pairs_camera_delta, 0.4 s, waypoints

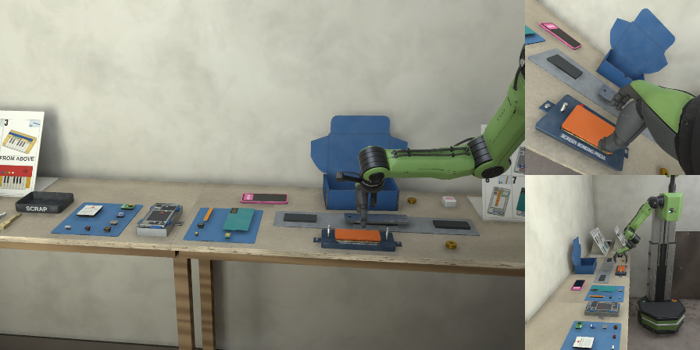R 276 112 1455, 4 92 38, 12 -38 91, 70, tips 15 5 124, 23 89 125, 6 89 125, -10 40 66. Base. Camera 675, 0 -94 -34

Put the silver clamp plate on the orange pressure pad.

position x=+7 y=-2 z=+2 rotation rx=+0.0 ry=-0.2 rz=+0.6 grip=+1 thumb thumb_x=-1 thumb_y=-1 thumb_z=+0 index index_x=+0 index_y=+0 index_z=+0 middle middle_x=+0 middle_y=-1 middle_z=+0 ring ring_x=+0 ring_y=+0 ring_z=+0 | base forward=-48 left=+3 turn_left=-8.1
